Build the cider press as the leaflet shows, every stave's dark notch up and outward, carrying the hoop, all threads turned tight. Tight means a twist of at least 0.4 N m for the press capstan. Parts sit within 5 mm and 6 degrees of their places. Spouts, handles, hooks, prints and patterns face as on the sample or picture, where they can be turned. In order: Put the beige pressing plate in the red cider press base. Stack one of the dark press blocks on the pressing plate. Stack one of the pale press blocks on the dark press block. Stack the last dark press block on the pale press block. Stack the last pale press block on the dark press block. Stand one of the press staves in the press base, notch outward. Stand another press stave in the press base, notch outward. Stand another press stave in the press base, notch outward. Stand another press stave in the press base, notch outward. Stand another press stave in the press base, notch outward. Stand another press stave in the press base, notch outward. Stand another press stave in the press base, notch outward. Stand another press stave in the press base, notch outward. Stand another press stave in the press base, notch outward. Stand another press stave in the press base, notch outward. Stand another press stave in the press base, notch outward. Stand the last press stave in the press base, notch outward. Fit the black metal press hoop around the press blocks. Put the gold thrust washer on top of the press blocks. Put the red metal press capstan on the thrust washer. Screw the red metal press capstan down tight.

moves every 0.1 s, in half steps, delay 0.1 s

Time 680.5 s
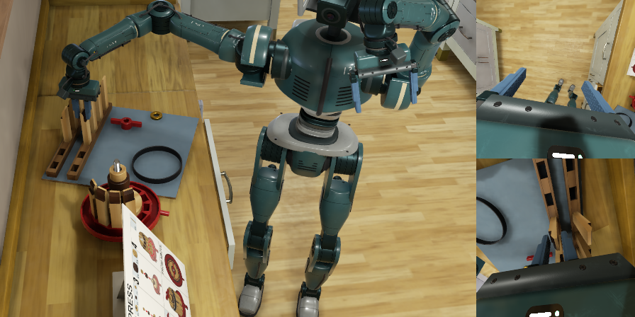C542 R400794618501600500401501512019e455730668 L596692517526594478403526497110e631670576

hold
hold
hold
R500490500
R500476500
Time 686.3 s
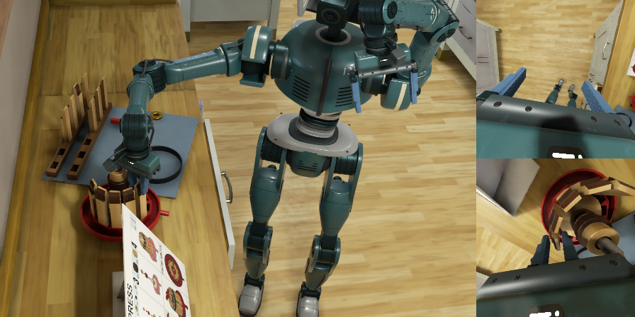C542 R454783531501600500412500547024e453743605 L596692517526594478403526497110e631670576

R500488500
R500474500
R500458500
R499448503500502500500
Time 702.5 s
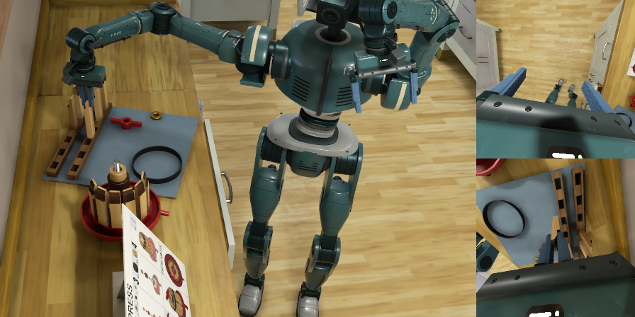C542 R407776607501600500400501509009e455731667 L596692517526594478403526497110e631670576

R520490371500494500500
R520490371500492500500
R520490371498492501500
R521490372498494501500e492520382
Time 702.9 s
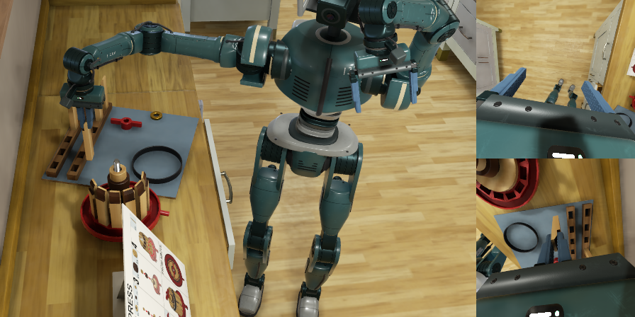C542 R411773579501600501400501503009e448736645 L596692517526594478403526497110e631670576

R521492372500494500500e502510376
R521492372500494500500e514500374
R522492379500494500500
R518496399498494501500
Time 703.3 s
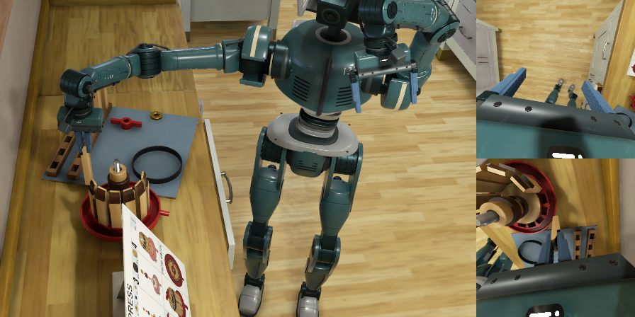C542 R415772555501600500400501500009e449739618 L596692517526594478403526497110e631670576

R512500428499496503500
R506500462
R503500489500498500500
hold
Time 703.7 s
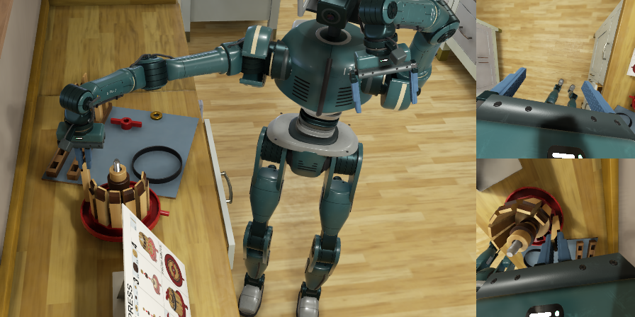C542 R419771539500600500400500497009e455737601 L596692517526594478403526497110e631670576

hold
hold
hold
R508510498
R515520498
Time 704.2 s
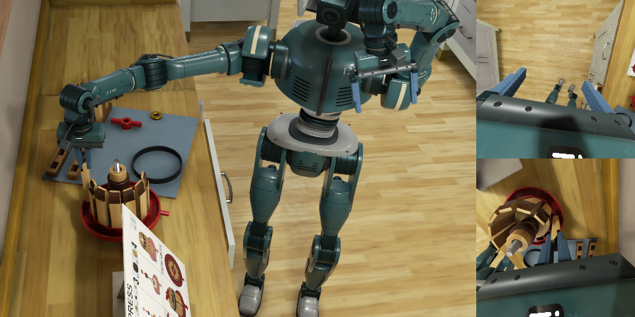C542 R419771539500600500400500496009e455737601 L596692517526594478403526497110e631671576

R515520498
R512514497
R508514498
R503518501
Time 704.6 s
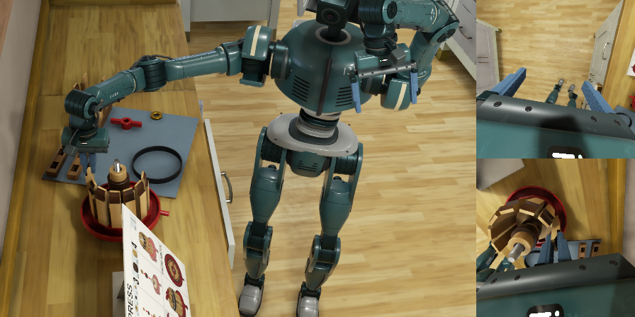C542 R421775538500600500400500496009e454739603 L596692517526594478403526497110e631671576

R501522502
R498520501
R498512501
R500504500
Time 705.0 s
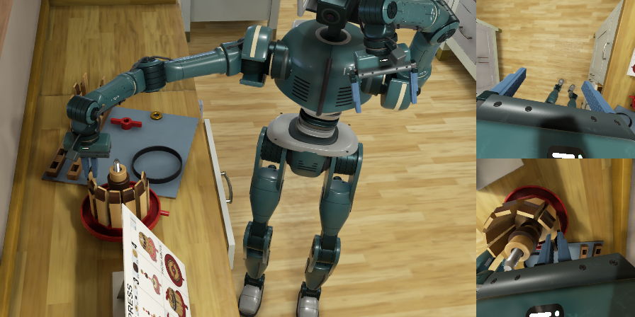C542 R422779539500600500400500496009e453741605 L596692517526594478403526497110e631671576

hold
hold
R500514500
R500524500
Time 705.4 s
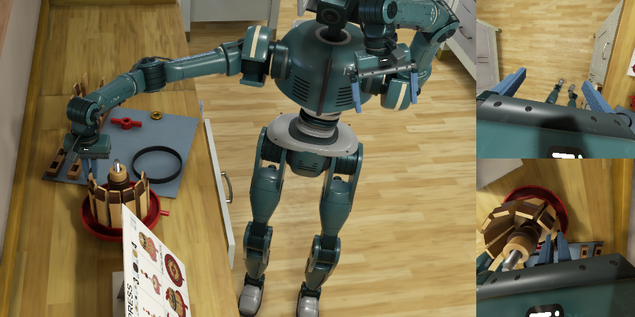C542 R422780538500600500400500496009e453741605 L596692517526594478403526497110e631671576

R500520500
hold
hold
hold
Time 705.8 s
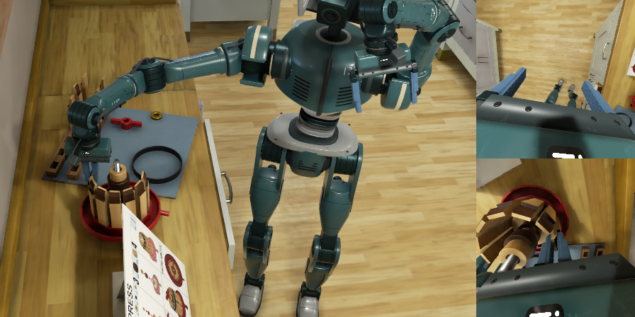C542 R422783539500600500400500496009e453743605 L596692517526594478403526497110e631670576

R500504500500500500515
hold
hold
hold
hold
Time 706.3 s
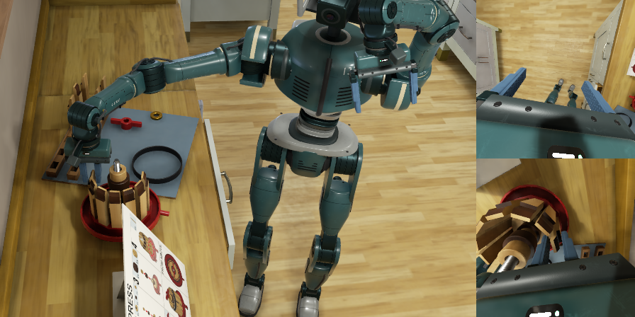C542 R422783539500600500400500496024e453743605 L596692517526594478403526497110e631671576

hold
hold
R500488500
R500474500
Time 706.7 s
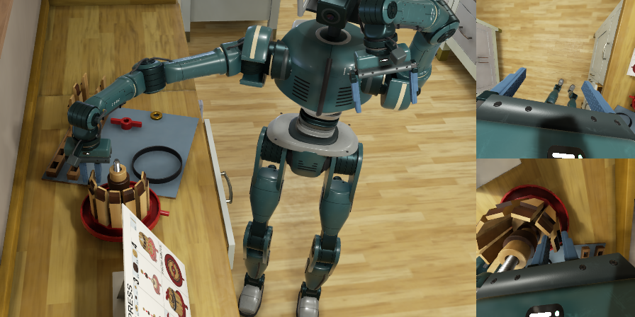C542 R422783539500600500400500496024e453743605 L596692517526594478403526497110e631671576

R500458500
R498446501
R494440510
R487444526
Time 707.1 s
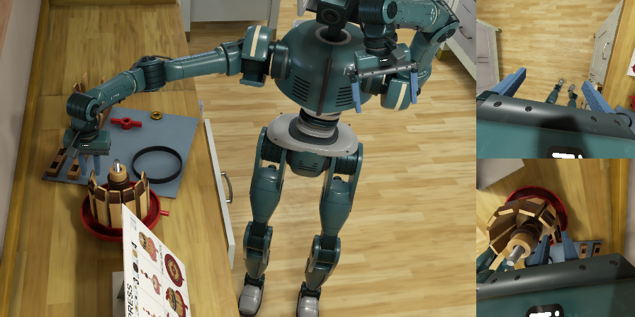C542 R422775539500600500400500496024e453740604 L596692517526594478403526497110e631671576

R471470554
R456498579
R447520596
R444528602
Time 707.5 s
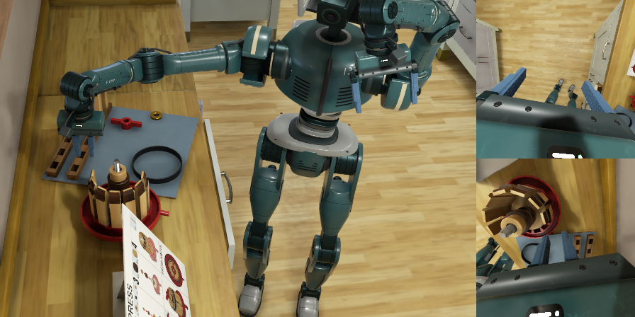C542 R416768549500600500400500496024e451737611 L596692517526594478403526497110e631671576

R445532604
R443534605
R443534605
R443534605500498500500
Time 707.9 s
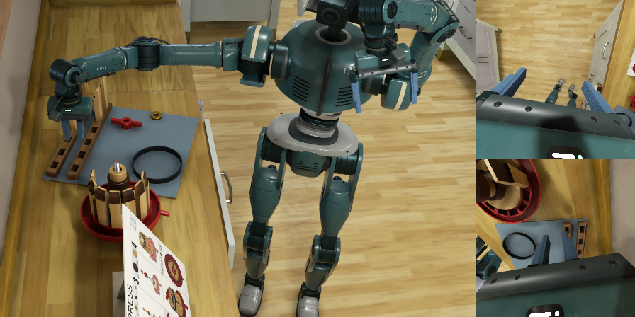C542 R404775571500600500400500496024e447739629 L596692517526594478403526497110e631671576

R445534601
R448532597
R458526580
R469518558
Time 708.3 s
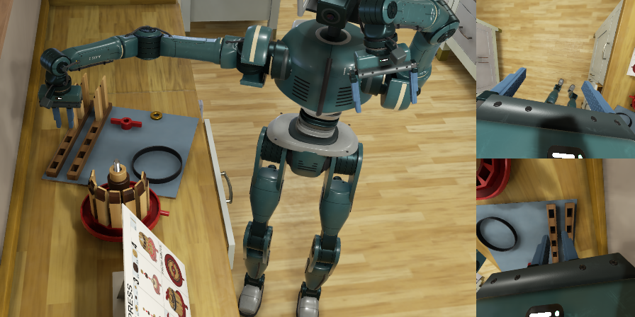C542 R392782593501600500400500495024e448738642 L596692517526594478403526497110e631671576

R484508528
R494502510
hold
hold
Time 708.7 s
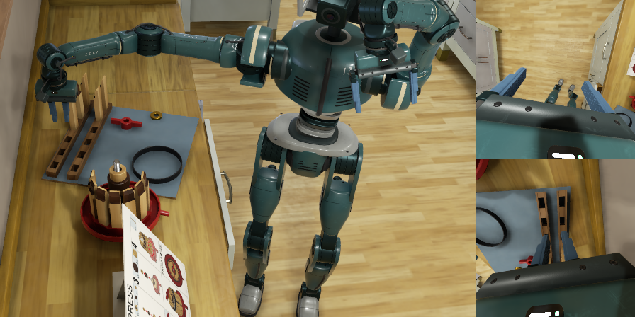C542 R388784601500600500400500495024e448737645 L596692517526594478403526497110e631671576

B500500499
B500501489
B499503472
B498504456
B497505449
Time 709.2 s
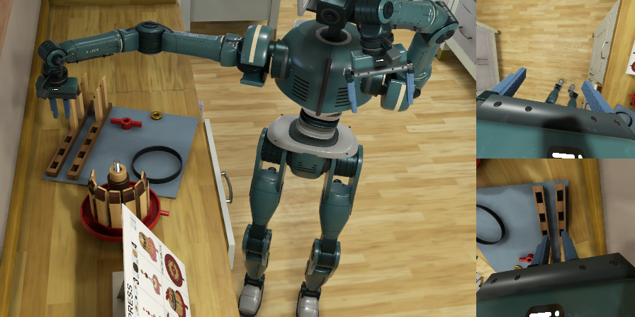C542 R387785608500600500400500499024e449737650 L592693516525594477403526500110e630671574

B498504453
B499503467
B500501486
hold
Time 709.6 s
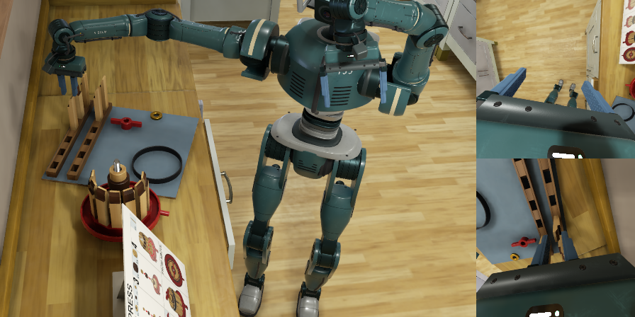C542 R387784636500600499401500512024e454737668 L578692517522594474404526513110e623671569

hold
hold
hold
R499508498
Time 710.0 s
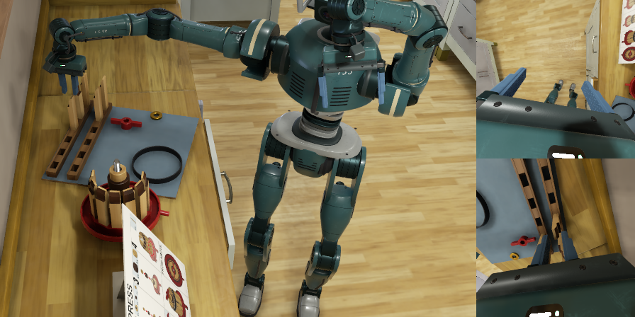C542 R387784636500600500401500513024e454737669 L578692517522594474404526513110e623671569

R500516496
R500526496
R500532500
R500534500
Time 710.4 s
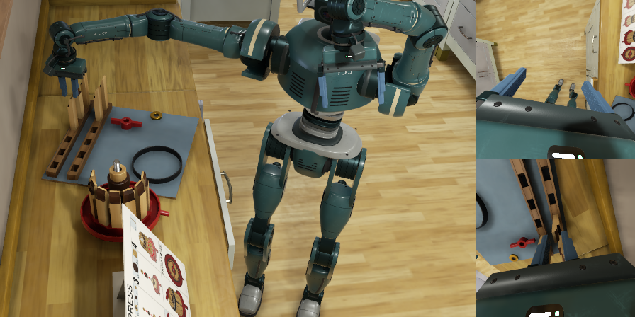C542 R387788635500600500401500513024e454737668 L577692517522594474404526513110e623671569

R500530500
R500520500
R500510500
hold
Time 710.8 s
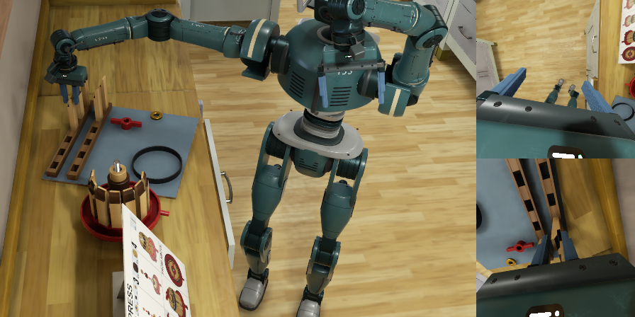C542 R387794635500600500401500513024e454738669 L577692517522594474404526513110e623671569

hold
R500500500500500500476
hold
hold
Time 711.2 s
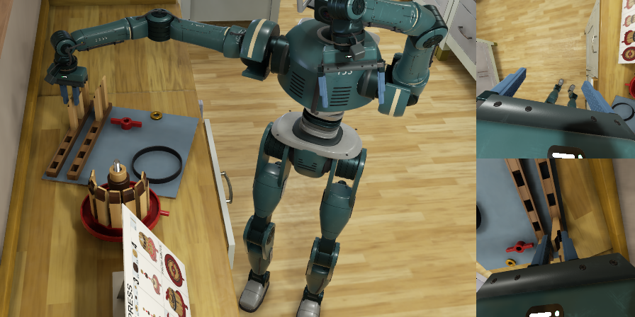C542 R387794635500600500401500513024e454738669 L577692517522594474404526513110e623671569

hold
hold
hold
R500490500
R500476500
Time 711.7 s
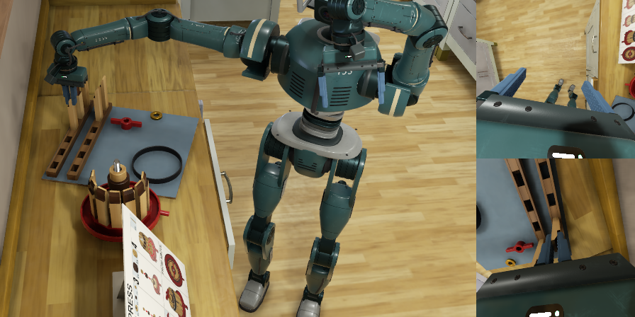C542 R387794635500600500401500513009e454738669 L577692517522594474404526513110e623671569

R500458500
R502446499500502500500
R514442485500514500500
R528446465500528500500
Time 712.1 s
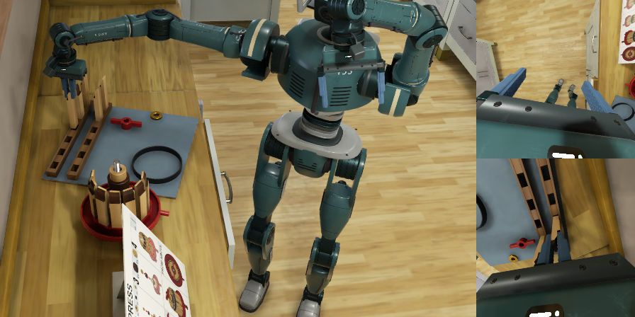C542 R387786635500600500401500513009e454737668 L577692517522594474404526513110e623671569

R551458436500552500500
R569474411500574500500
R579484401499584498500
R580488398499584498500
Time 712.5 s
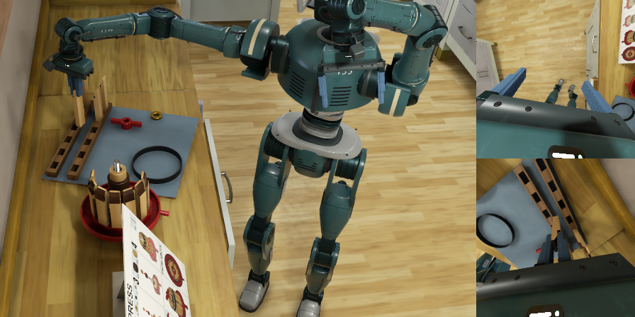C542 R395778625500600500409500541009e454736669 L577692517522594474404526513110e623671569

R580488398499584498500
R580488398499584498500
R580488398499584498500
R581488397499586498500
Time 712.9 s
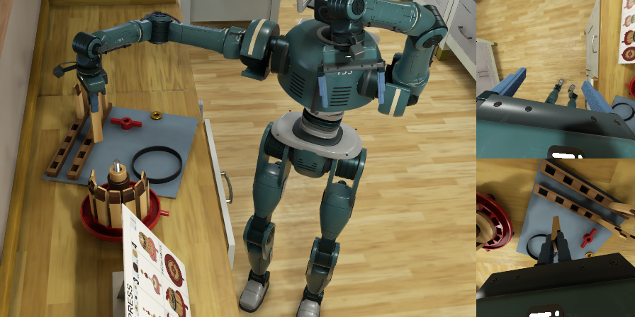C542 R414774601500600500456500590009e453738663 L577692517522594474404526513110e623671569

R582490399499586498500e488508431
R581490397499584498500
R580488398499584498500
R580490398501584497500
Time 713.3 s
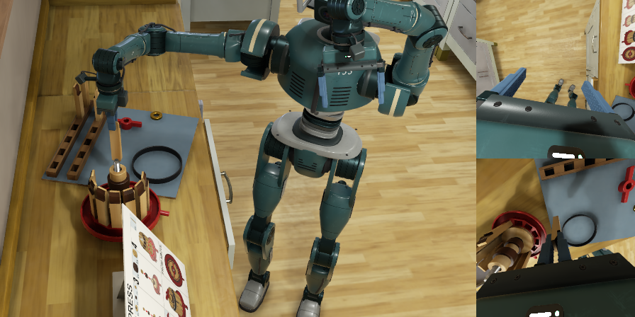C542 R432772579500600500517500599009e450741648 L577692517522594474404526513110e623671569

R578492399501584497500e507496405
R573496402500580500500e511478415
R558498420500566500500e513478430
R541500439500550500500
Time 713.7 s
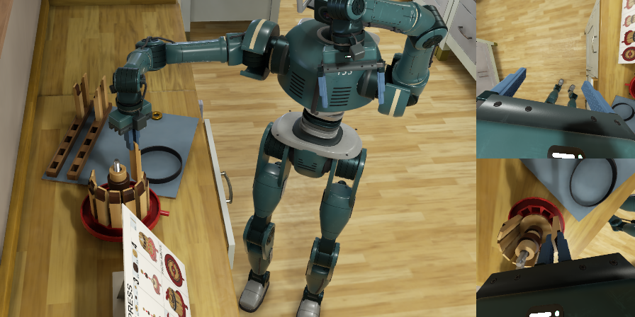C542 R449770557501600500570499571009e452740629 L577692517522594474404526513110e623671569

R520502467499528498500
R506502490
hold
hold
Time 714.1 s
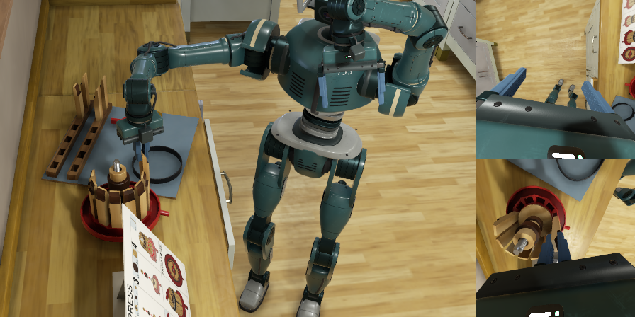C542 R454770549501600500585499553009e454739621 L577692517522594474404526513110e623671569

hold
hold
R496516500501500502500
R494532501
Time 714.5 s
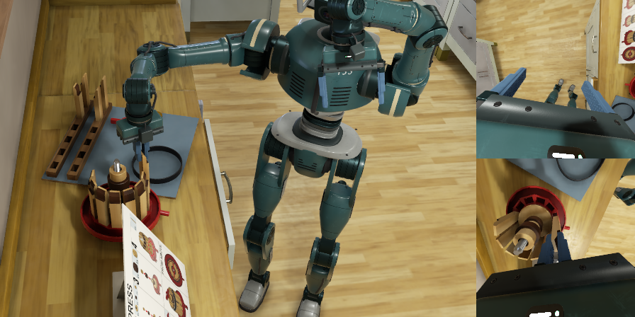C542 R454771549501600500585499553009e454739621 L577692517522594474404526513110e623671569

R496532500
R497526499
R500524500
R500528500
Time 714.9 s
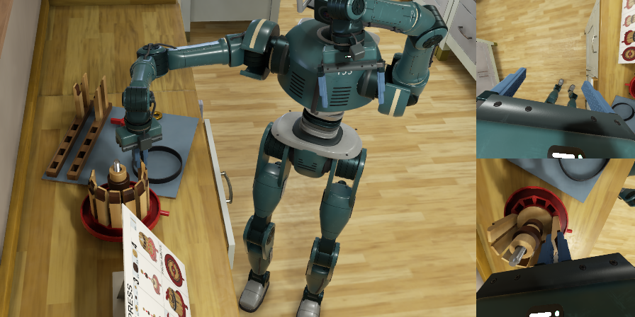C542 R453777549501600500585499553009e454741622 L577692517522594474404526513110e623671569

R500528500
R500524500
R500514500
hold
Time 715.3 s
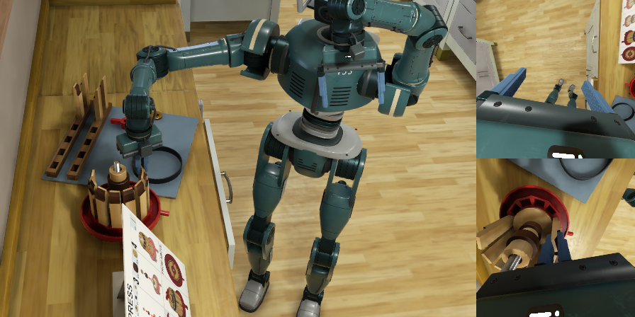C542 R453783549501600500585499553009e454743623 L577692517522594474404526513110e623671569

hold
R500500500500502500515
hold
hold
hold
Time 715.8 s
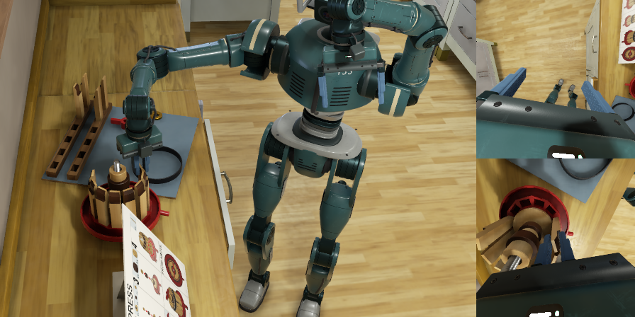C542 R453783549501600500585499552021e454743623 L577692517522594474404526513110e623671569

hold
hold
hold
hold
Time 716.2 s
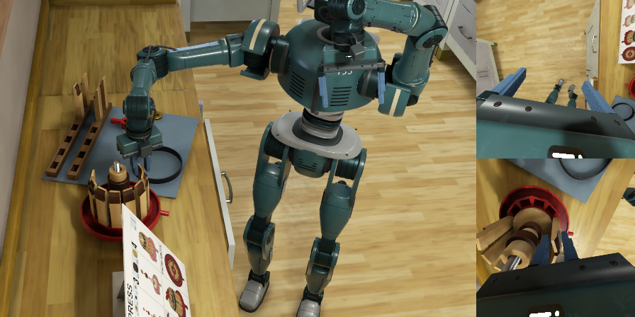C542 R453783549501600500585499552024e454743623 L577692517522594474404526513110e623671569

hold
hold
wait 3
R500490500
R500476500
